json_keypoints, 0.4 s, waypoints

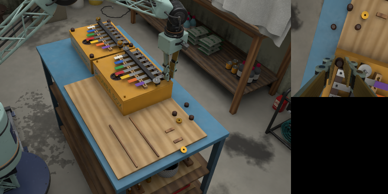R 924 -303 164, 0 0 -100, -99 -17 0, 23. Base. Camera 206 -1215 1072, 39 62 -68, 86 -51 3
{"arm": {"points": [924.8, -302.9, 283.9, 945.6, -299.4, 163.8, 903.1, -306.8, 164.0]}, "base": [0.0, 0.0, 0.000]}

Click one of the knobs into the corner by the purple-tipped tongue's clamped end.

{"arm": {"points": [924.2, -303.3, 275.6, 940.5, -300.7, 155.5, 907.3, -306.5, 155.7]}, "base": [0.0, 0.2, 0.000]}
